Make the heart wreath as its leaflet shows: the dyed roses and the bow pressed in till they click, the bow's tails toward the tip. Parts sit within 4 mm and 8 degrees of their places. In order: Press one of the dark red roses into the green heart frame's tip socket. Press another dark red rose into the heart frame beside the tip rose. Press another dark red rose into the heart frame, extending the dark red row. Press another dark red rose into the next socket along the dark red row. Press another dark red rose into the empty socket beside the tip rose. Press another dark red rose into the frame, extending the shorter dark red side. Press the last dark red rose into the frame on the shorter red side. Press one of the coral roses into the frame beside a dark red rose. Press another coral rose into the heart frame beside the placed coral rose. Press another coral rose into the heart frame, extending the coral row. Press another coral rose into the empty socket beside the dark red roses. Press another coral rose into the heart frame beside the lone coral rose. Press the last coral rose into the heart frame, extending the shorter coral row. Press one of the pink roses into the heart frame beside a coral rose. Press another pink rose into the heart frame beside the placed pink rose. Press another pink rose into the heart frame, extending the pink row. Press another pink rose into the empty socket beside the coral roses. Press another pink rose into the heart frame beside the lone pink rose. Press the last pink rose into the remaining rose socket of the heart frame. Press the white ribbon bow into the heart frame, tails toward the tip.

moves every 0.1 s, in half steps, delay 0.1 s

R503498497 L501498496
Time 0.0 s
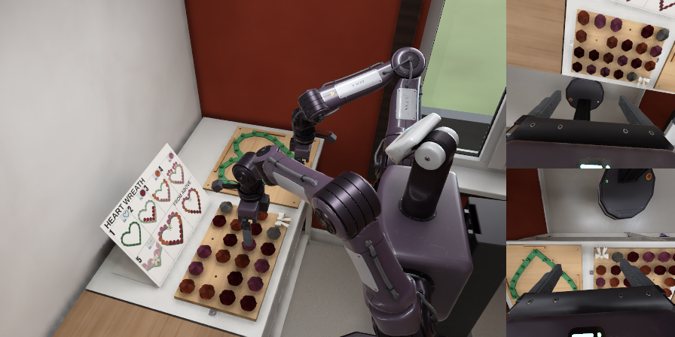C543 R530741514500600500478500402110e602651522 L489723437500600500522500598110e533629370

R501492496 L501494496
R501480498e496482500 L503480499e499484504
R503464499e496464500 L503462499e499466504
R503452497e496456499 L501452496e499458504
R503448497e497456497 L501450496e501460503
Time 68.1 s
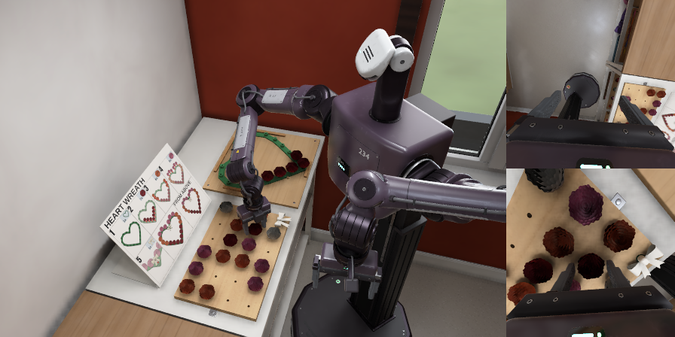C543 R487797494500600500589500546060e489703564 L540706377500600500403500524110e614630366

hold
R502500501
R502500501500500500475
hold
hold
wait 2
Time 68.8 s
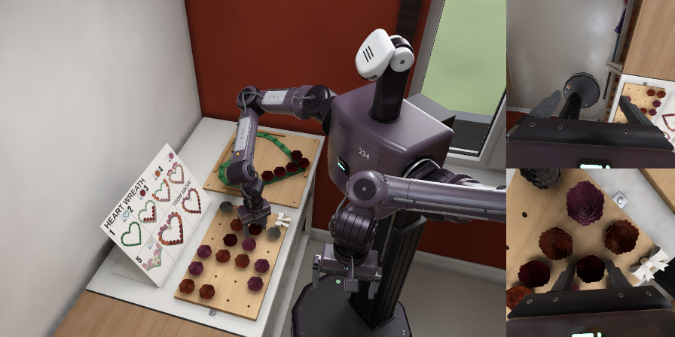C543 R487798495500600500589500546053e489703564 L540706377500600500403500524110e614630366

hold
R500496500
R500484500
R502466501
R504438506
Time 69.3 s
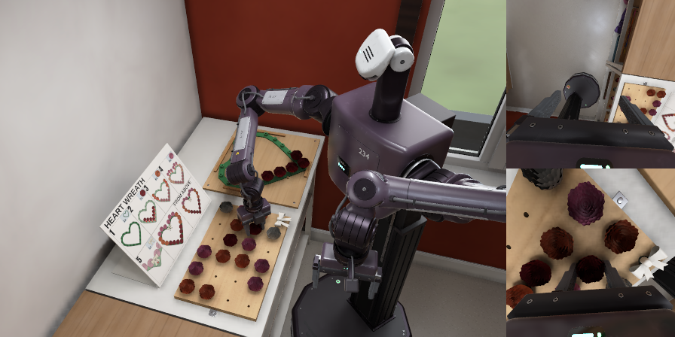C543 R487796494500600500589500546049e489702565 L540706377500600500403500524110e614630366

R504420519
R507436554
R512460586
R516480603
R518492608
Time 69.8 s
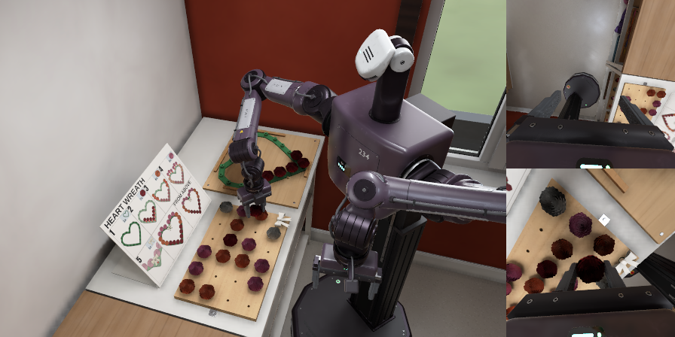C543 R489780508500600500589500546049e499685579 L540706377500600500403500524110e614630366

R521498607
R524500606
R524500604e579412524
R527498603e575420512
R531498602e569426503
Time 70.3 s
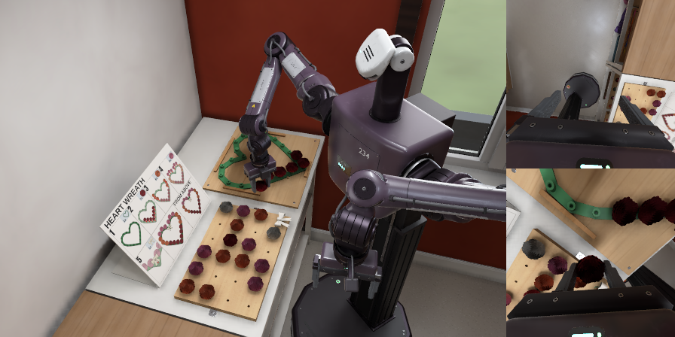C543 R495780538500600500589500546049e521659588 L540706377500600500403500524110e614630366

R535500604e563434497
R538498602
R540498601
R542500598
R544500596
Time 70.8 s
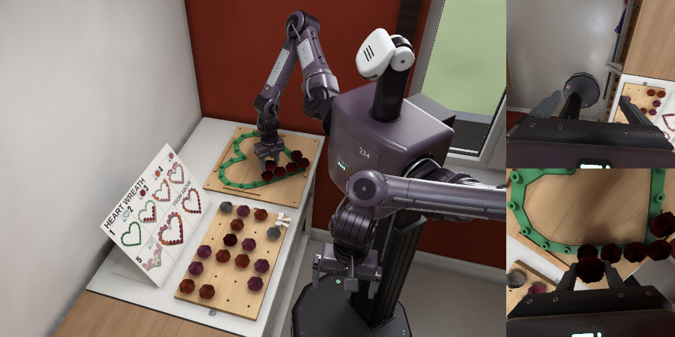C543 R504780566500600500589500546049e535643585 L540706378500600500403500524110e614630366

R548500598
R551500597e526484493
R552498593
R553498589
R546500576
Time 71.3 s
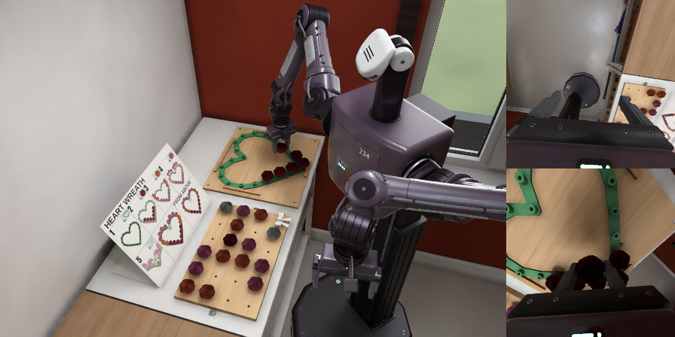C543 R518780593500600500589500546049e541639583 L540706378500600500403500524110e614630366

R536500557
R525500535
R514498518
R508498507
R506498502
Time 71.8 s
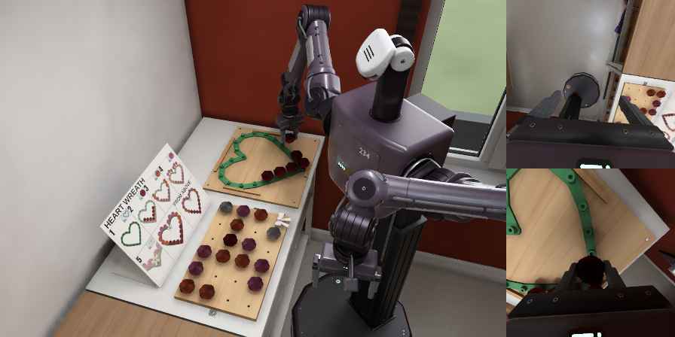C543 R525781605500600500589500546049e542640584 L540706378500600500403500524110e614630366

hold
hold
R502500501
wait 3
R503514499
R503530499
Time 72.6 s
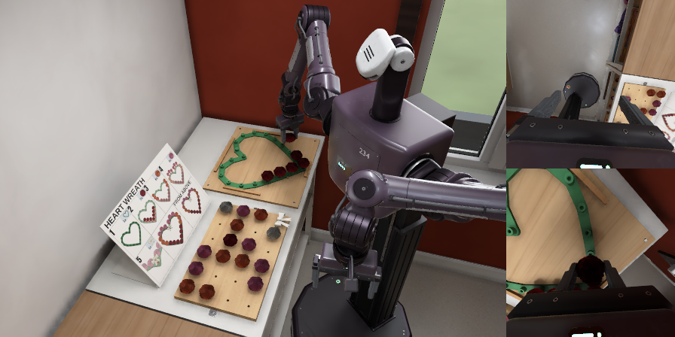C543 R525782605500600500589500546049e541641584 L540706377500600500403500524110e614630366

R500542500
R502546501e488540519
R502538501
R502526501
R503520499
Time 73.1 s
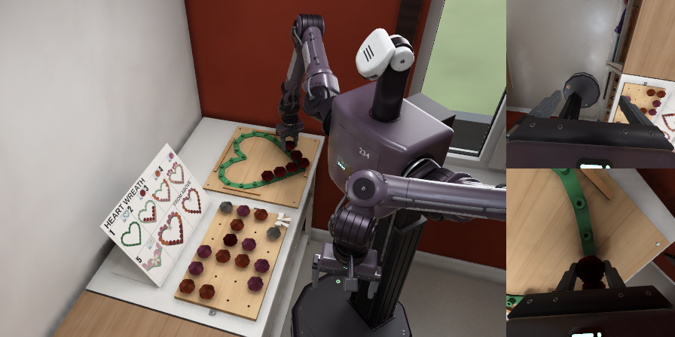C543 R525793605500600500589500546049e537650589 L540706378500600500403500524110e614630366

R503520497
R502522501
R502518501
R500518500
hold
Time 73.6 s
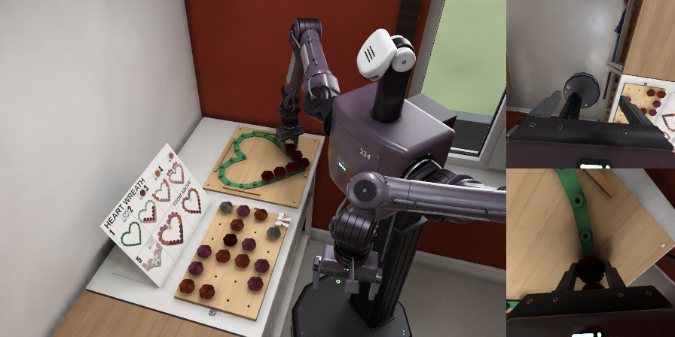C543 R525795605501600501589499546049e536653589 L540707377500600501403500524110e614630366

hold
R500510500499500502510
R500500500499500502511
hold
hold
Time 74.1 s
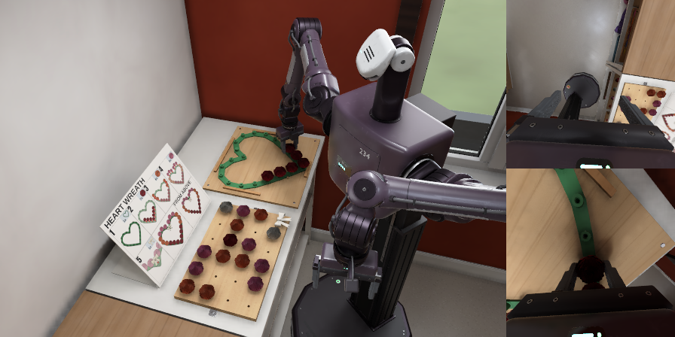C543 R525795605500600500589499546053e536652589 L540706378500600500403500524110e614630366

R503498499
R503494499
R503484499
R503468497
R498446493
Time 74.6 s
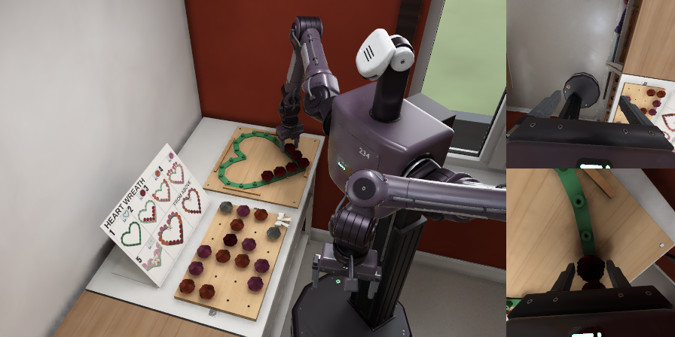C543 R525792605500600500589500546060e538649588 L539706378500600500403500524110e614630366

R493432480e529444475
R481448450e521456478
R466474421e502478488
R456492408e491496496
R454498407e486506503
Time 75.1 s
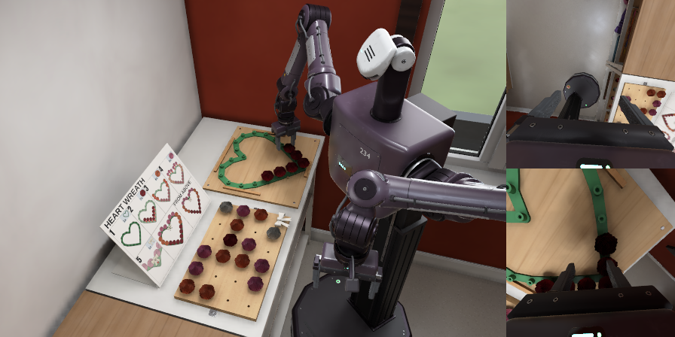C543 R517781589500600500589500546060e541640584 L540706377500600500403500524110e614630366

R457500406e482514508
R459500407e477522510
R459500407e472530511
R457500406e465538512
R456500408e456544513
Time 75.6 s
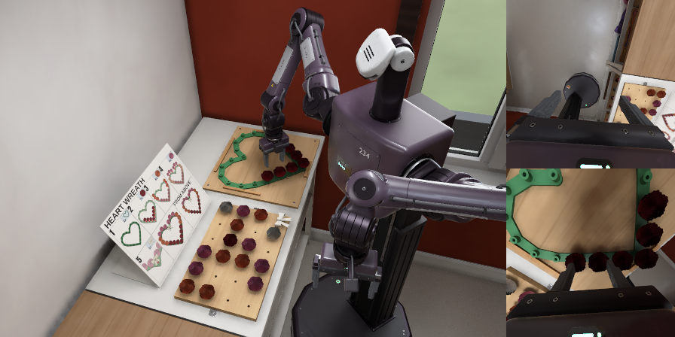C543 R505781563500600500589500546060e534646586 L540706378500600500403500524110e614630366

R456500408e450552513
R457502406
R459502407
R457502406
R456504408
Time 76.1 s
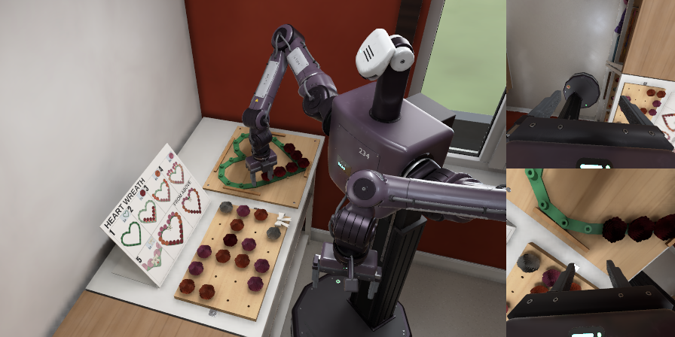C543 R492782537500600500589500546060e517664588 L540706377500600500403500524110e614630366

R458504409
R458504409
R459506407
R457506406
R459506407
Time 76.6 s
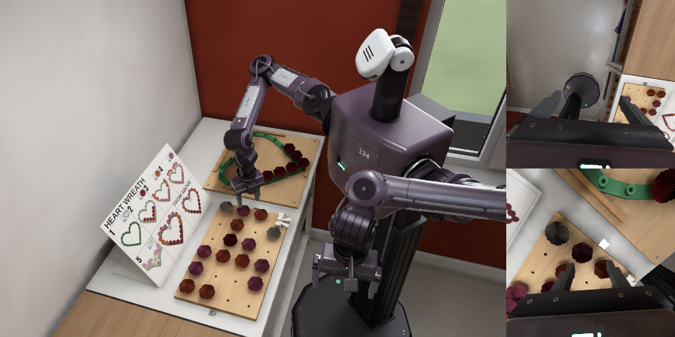C543 R479784511500600500589500546060e497687577 L540706377500600500403500524110e614630366

R458508409e437562424
R458510409500500500500e439546419
R460510414e444528416
R469508430e455512427
R477506448e468502445
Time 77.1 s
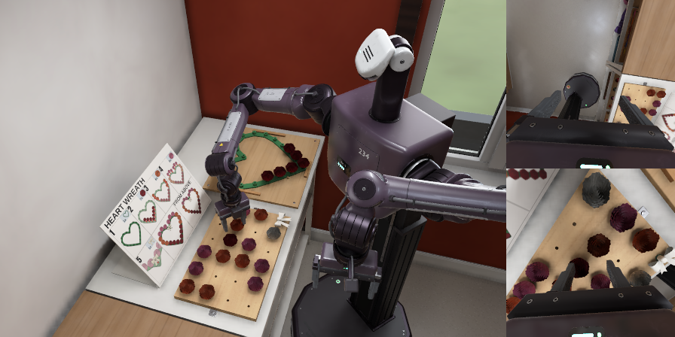C543 R468786488501600500589499546060e482698557 L539706377500600500403500524110e614630366

R486504469e479498464
R493500484e488496480
R498500495e494496489
R501500498e495494492
Re496494494
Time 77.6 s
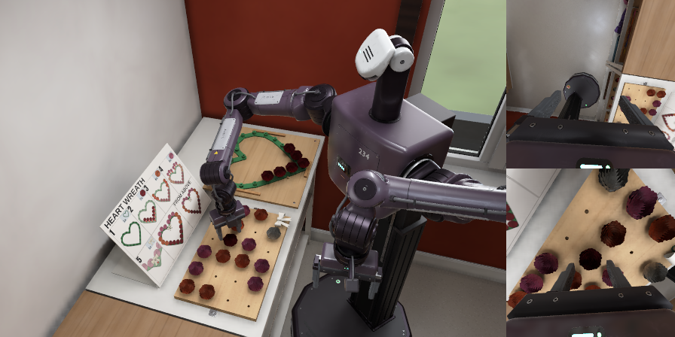C543 R465787483500600500589500546060e479696551 L540706377500600500403500524110e614630366

hold
hold
R502498501
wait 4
R501498503
hold
hold
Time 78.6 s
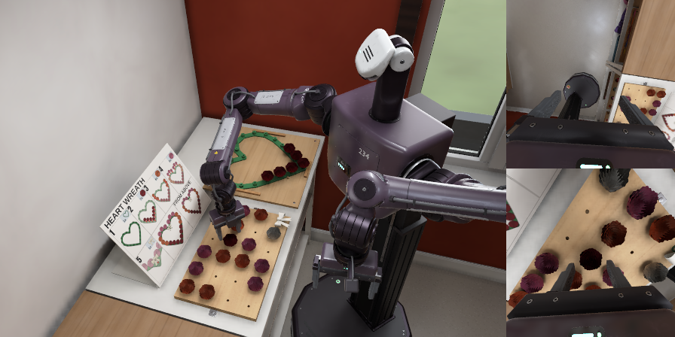C543 R465787483500600500589500546060e479696551 L540706377500600500403500524110e614630366

hold
R502512501
R502526501
R503536499
R502538501
R502530501
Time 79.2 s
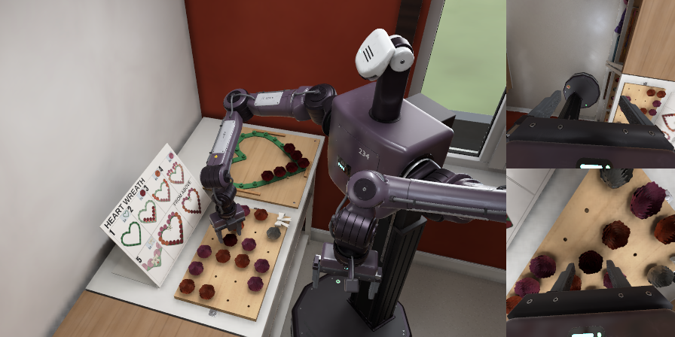C543 R465793483500600500589500546060e479699550 L540706377500600500403500524110e614630366

R502520501
R500512500
R502506501
hold
hold
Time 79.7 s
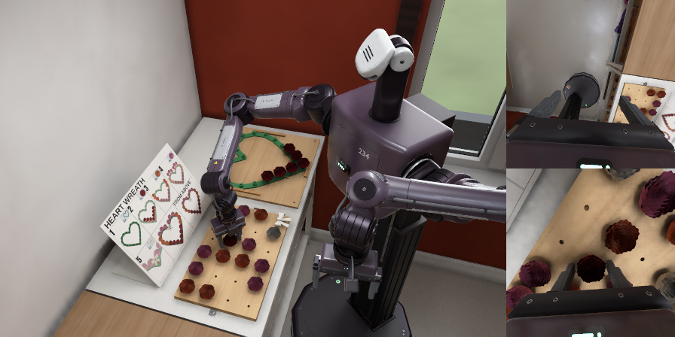C543 R465798483500600500589500546060e479700549 L540706377500600500403500524110e614630366

R502498501500500500475
hold
hold
hold
hold
hold
